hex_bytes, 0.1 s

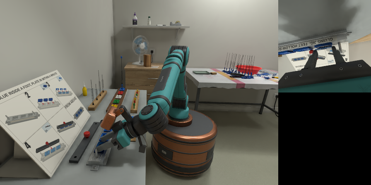R -136 388 507, -85 53 7, -6 3 -100, 47. Base. Camera 434, 0 33 94, 100 -1 0

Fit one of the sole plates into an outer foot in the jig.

8008008008008008009DA800800800
